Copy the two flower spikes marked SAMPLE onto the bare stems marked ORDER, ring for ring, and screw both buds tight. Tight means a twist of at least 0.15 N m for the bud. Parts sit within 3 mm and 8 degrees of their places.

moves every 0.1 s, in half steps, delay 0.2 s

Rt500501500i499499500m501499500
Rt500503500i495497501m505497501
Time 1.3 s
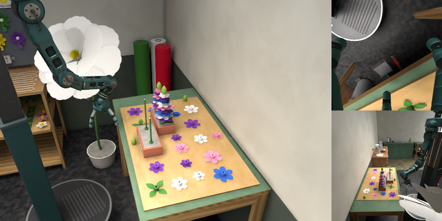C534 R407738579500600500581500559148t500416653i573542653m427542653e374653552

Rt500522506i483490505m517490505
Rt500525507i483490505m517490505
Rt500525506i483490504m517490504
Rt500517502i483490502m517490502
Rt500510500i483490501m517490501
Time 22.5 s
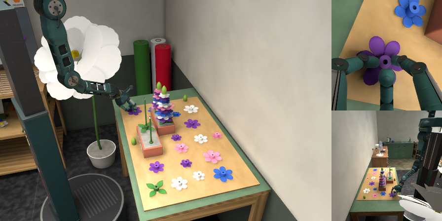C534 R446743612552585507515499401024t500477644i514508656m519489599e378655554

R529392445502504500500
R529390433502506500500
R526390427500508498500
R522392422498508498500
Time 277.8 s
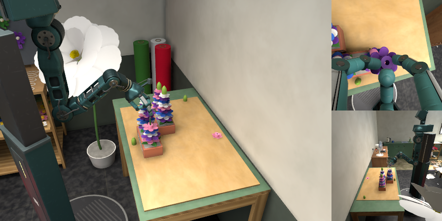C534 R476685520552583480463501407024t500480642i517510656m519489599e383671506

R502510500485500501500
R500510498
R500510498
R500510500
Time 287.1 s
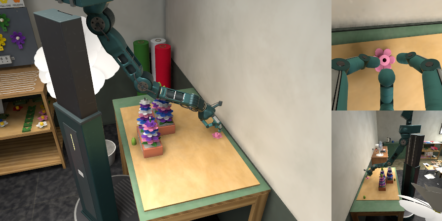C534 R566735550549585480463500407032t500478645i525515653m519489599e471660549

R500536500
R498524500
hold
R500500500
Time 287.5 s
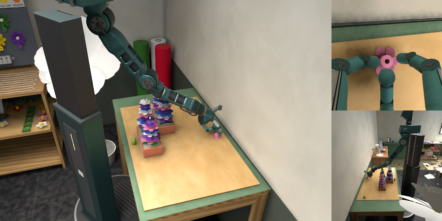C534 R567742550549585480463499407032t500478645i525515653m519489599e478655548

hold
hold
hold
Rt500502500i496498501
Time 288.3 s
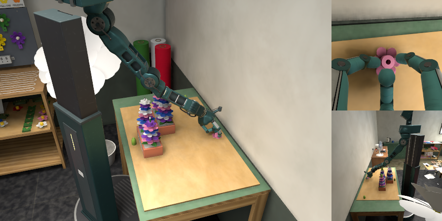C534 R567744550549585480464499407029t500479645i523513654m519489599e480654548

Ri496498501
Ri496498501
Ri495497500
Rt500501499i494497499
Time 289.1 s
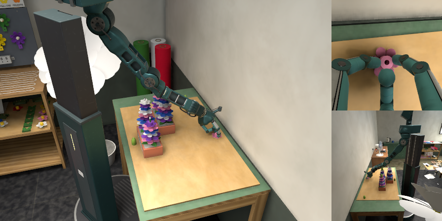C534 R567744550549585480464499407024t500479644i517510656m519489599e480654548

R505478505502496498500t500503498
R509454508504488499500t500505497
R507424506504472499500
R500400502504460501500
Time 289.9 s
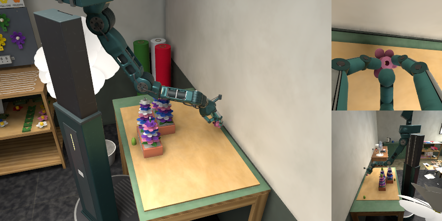C534 R568726552552585494485503401023t500480642i516509656m519489599e471659545

R488474499
R498492502500496500500
R500500500
hold
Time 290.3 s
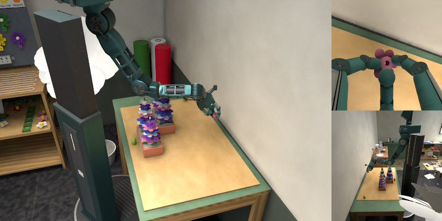C534 R563711551553585507509502400023t500481642i516509656m519489599e469660543

B499500500
B492500500
B480500500
B465500500
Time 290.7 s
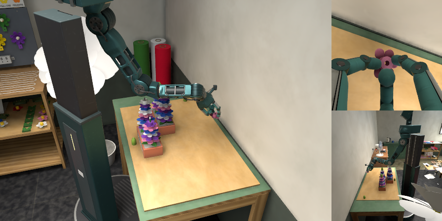C534 R563711551553585507509502400023t500481642i516509656m519489599e469660542

B452500500
B443500500
B438500500
B437500500
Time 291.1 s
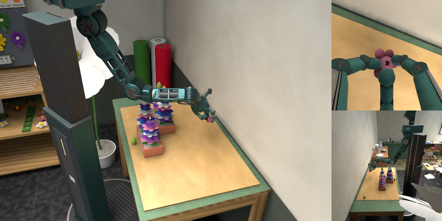C534 R552712540553585507509502400023t500481642i516509656m519489599e461660533

B440500500
B447500500
B457500500
B470500500
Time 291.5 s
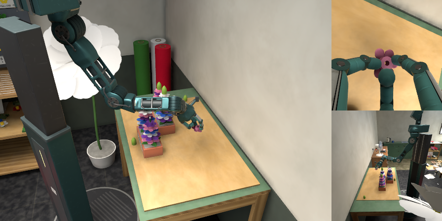C534 R536711522553585507509503400023t500481642i516509656m519489599e443660514

B484500500
hold
hold
hold
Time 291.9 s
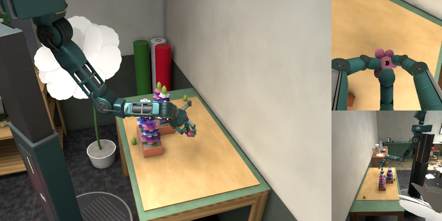C534 R526711512553584507509503400023t500481642i516509656m519489599e434660504

hold
hold
hold
hold
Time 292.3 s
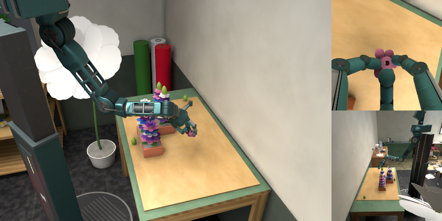C534 R527711513553585507509502400023t500481642i516509656m519489599e434660504

hold
R488480499500492500500
R470454498498486498500
R446428497496486497500
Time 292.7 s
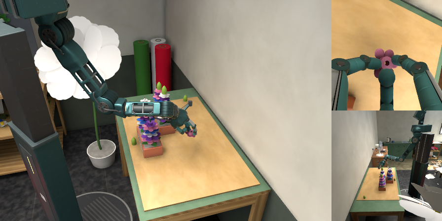C534 R527711513553585507510502401023t500481642i516509656m519489599e434660504

R426416503496492499500
R410410510498502500500
R399414515500512500500
R388428519500518500500
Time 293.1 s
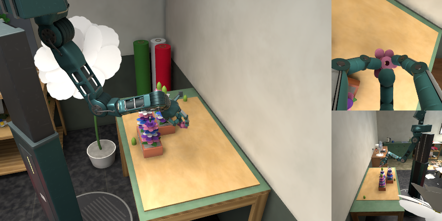C534 R515696513553584510517500402023t500481642i516509656m519489599e427664505

R379444522500522500500
R379466524502520498500
R387488523502518498500
R421512518502512500500
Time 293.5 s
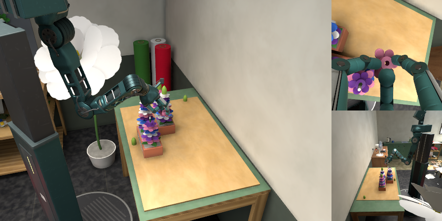C534 R491682516555584502505500400023t500481642i516509656m519489599e410669509

R455528511
R483524503500502500500
R496510499
hold
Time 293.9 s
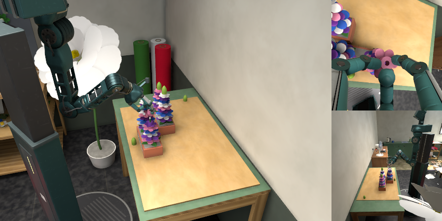C534 R477684519555583499498501400023t500481642i516509656m519489599e391671513

R500500500
hold
R500506502491500494500
R501510504482500488500
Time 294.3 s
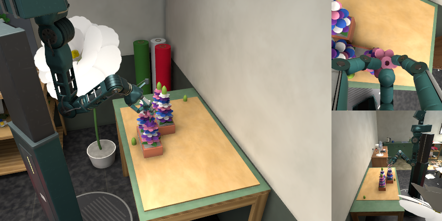C534 R477685519556583499497501400023t500481642i516509656m519489599e389671514

R501510504484500490500
R500508500
R500508498
R500510500
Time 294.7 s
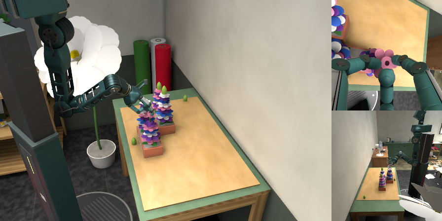C534 R477686519560579491497492400023t500481642i516509656m519489599e384671514

R500512500
R500512500
R500508500
hold
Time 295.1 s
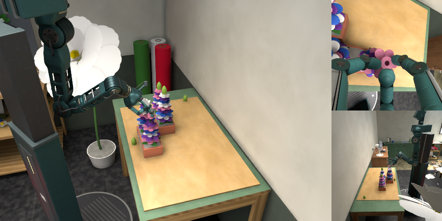C534 R477689519560579491497492400023t500481642i516509656m519489599e383670514

hold
hold
R500504500
R500508500500500498500
R500516500
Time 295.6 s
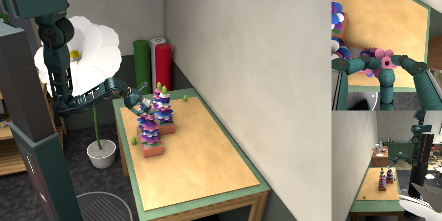C534 R477689519560579492497492400023t500481642i516509656m519489599e383670514

R500522500498500498500
R500524500
R500522502498500500500
R500514500
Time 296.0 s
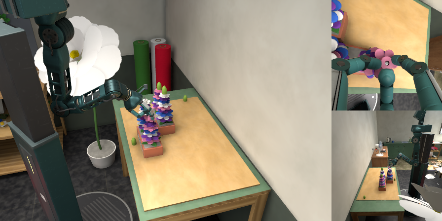C534 R477693519561579491497491400023t500481642i516509656m519489599e381670514

hold
hold
hold
Rt500497503i504502500
Rt500496503
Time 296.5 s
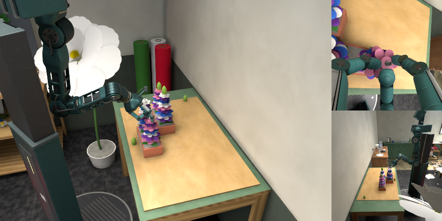C534 R477696519561579491497491400023t500481642i516509656m519489599e379670514

Rt500495503i504502500
Rt500497500i505503500
Rt500499499
hold
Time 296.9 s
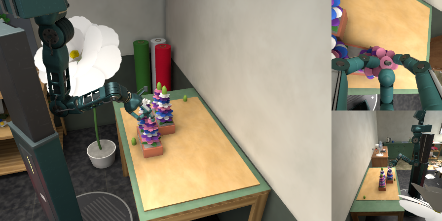C534 R477695519561579491497491400028t500477645i519511656m519489599e379670514

Rt500502499i501501501
Rt500502500
hold
Rt500501501
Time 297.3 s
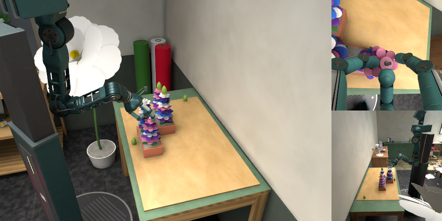C534 R477696519561579491497491400030t500477643i523513657m519489599e379670514

hold
hold
Rt500501499i500500499
hold
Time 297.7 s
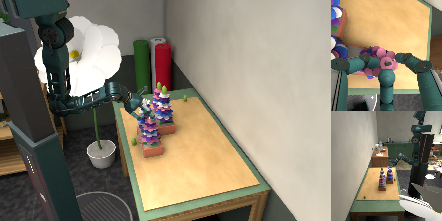C534 R477695519561579491497491400030t500478644i523513657m519489599e379670514

R496492499t500500499
R488480498498498500500
R487466503496498501500t500500501
R493456515493496503500t500500501i502501499
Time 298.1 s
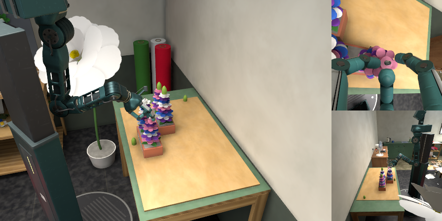C534 R476694519561579491497491400029t500479643i523513656m519489599e379670514

R499458522491496502500i504502499
R503470523493498503500t500499501
R505484515i503502499
R503494507500500502500
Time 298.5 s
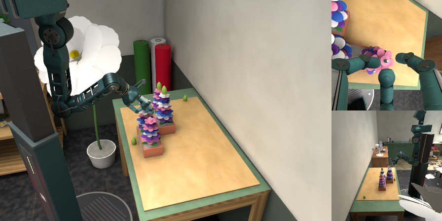C534 R475687521561579489499486401030t500479644i524514655m519489599e382670513

Ri501500499
Ri499500498
Rt500489504i498499498m497502511
R503490513498500502500t500456508m457525554
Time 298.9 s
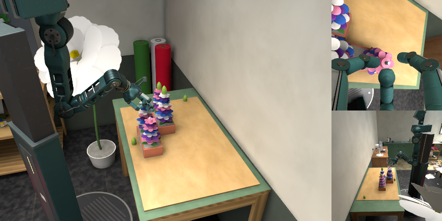C534 R475685524560579488500485401033t500478645i527515654m519489599e384671513

R508476530497500504500t500463507m458524552
R514462552497502505500t500473503
R518452571496504507500t500491499
R518448588498506508500t500494500
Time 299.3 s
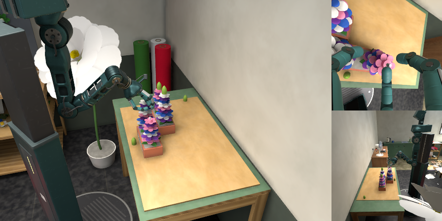C534 R476682527558580487500484401052t500441653i525514652m487508648e388671512

R515450595502510509500t500488500i497498500m500500499
R514456599504514509500t500499500i492495497m506496497
R515462601504516509500t500507499i499500500m499501500
R518472600504516511500t500516499
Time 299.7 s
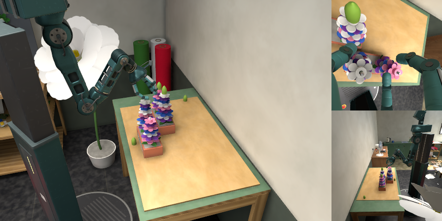C534 R480672545553583483495483402065t500430653i524514652m478513652e406670518

R521480596503516513500t500517499
R520488580502516511500t500514500
R516494561503512507500t500512500i501501500
R509500535501506504500t500512500
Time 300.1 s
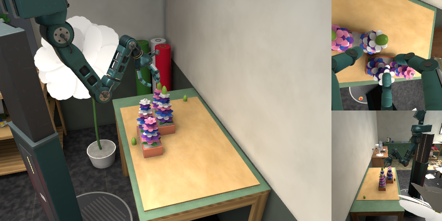C534 R483667563545587479485484402056t500445652i523513652m477513652e420664533

R503500513t500512500
Rt500512500
Rt500512500
Rt500504499i494496498m506496498
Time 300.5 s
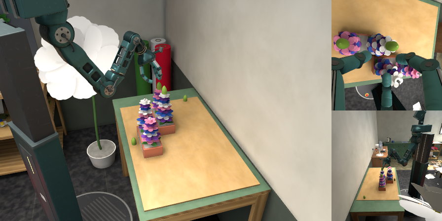C534 R485666572540589476480483403046t500460652i524514652m476514652e425660540

Rt500499500i501500500m499500500
Rt500501500i499500500m501500500 B502500500
Rt500508498i495497498m505497498 B510500500
Rt500514496i487493494m513493494 B523500500
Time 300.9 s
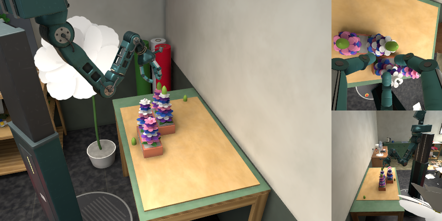C534 R485666572540589477480483403037t500469652i521512651m479512652e424661539

Rt500501501i503501501m498501501 B538500500
B550500500
B558500500
B563500500
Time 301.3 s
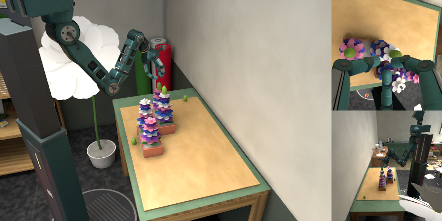C534 R492665579540589477480484403026t500476651i517510650m483510650e430661545

Rm498501500 B563500500
B559500500
B551500500
B541500500
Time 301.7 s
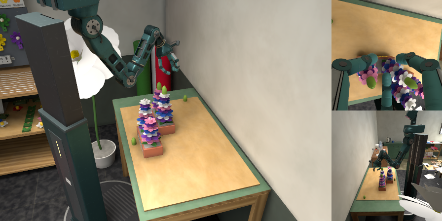C534 R508666597540589477480483403038t500472653i524514652m477513653e447661564

B527500500
B512500500
hold
hold
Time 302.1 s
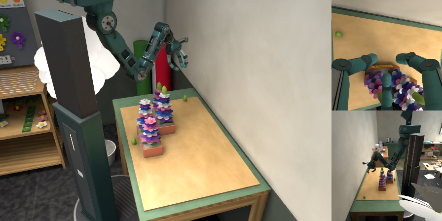C534 R521667611540589476480483403039t500472653i524514652m476514652e459661577

hold
hold
hold
hold
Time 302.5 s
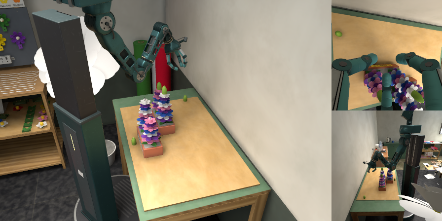C534 R520666609540589477480484403039t500472653i524514652m476514652e460661577

hold
hold
hold
hold
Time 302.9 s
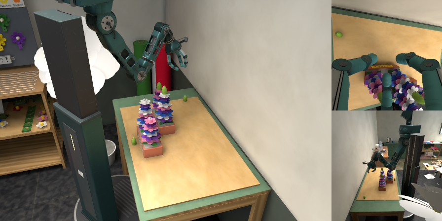C534 R521666610540589477480483403039t500472653i524514652m476514652e460661577

R502504502
R502516500e500516500
R500532500e500534500
R498548498e498546498
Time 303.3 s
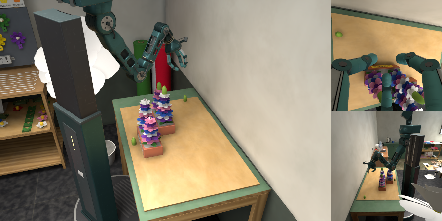C534 R520666610540589477480484403039t500472653i524514652m476514652e460661577

R500554500e495548497
R500552500e496546497
R500546500e498544500
R500538500e502542502
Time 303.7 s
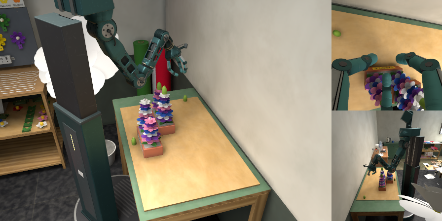C534 R520677610540589477480484403039t500472653i524514652m476514652e459669577

R500526500e507536506
hold
hold
hold
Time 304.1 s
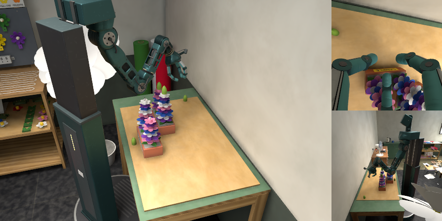C534 R520684610540589477480483403039t500472653i524514652m476514652e459678577

hold
hold
R506504522499504504500
R512506548501510506500
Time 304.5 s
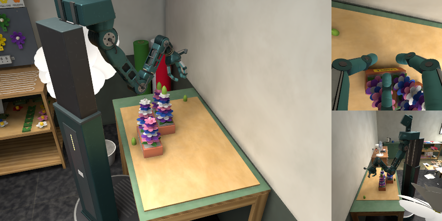C534 R520683610540589477480484403039t500472653i524514652m476514652e460678577

R519516574500512510500
R524528589499510512500
R527542594499502512500
R527556587499494512500
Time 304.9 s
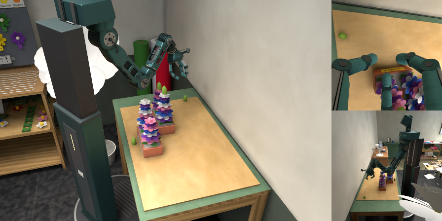C534 R523686621533591474475482405039t500472653i524514652m476514652e463674583

R525570577500486510500
R525580567500480508500
R519590557502476509500
R514598548504476509500
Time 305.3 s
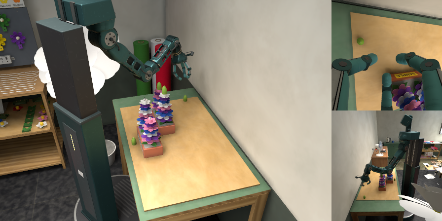C534 R528698638527593474481478404039t500472653i524514652m476514652e468667592

R509600533505480507500
R504596519505486505500
R502578511
R500558502504496501500
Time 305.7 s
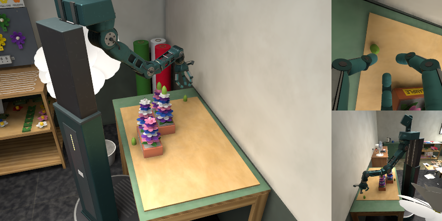C534 R531718647524595478497478402039t500472653i524514652m476514652e470663594

R500530500
R498512498
hold
hold
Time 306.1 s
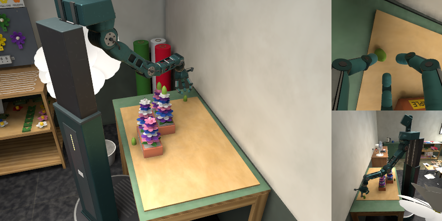C534 R531728648524595480499480402039t500472653i524514652m476514652e471663595

hold
R502516500t500503500i498499500m502499500
R504534501t500505499i496497499m504498499
R504548501t500502500i498499500m501499500
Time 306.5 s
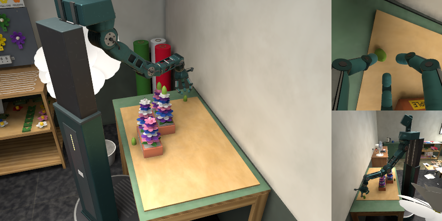C534 R531729648524595481500480402039t500472653i524514652m476514652e471663594

R502550500m501500500
R500544500500500500500t500499500
R500536500
R500520500
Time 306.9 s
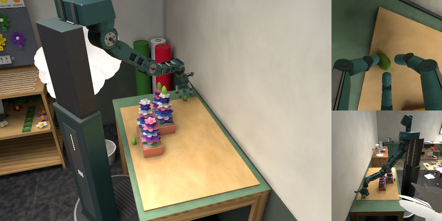C534 R532737648524595481500480402033t500475653i522512652m478513652e473660596

hold
hold
R500500500
hold
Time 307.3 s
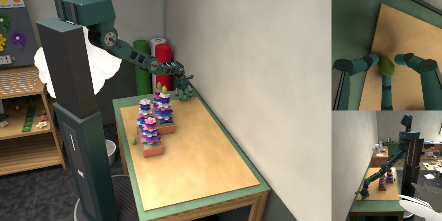C534 R531742648524595480499480402034t500475652i522513652m478513652e475657598

hold
Rt500503500i498499500m502499500
Rt500505500i496498500m504498500
Rt500505500
Rt500505500i496498500m504498500
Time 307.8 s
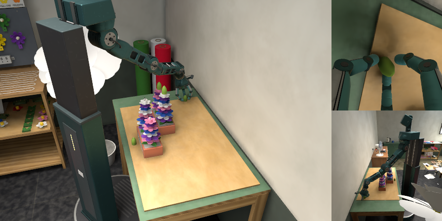C534 R531742648524595481499480402032t500476652i521512652m479512652e475657598

Rt500501499i498499499m501499499
Rt500505498i493496497m507496497
Rt500509496i489494494m511494494
hold
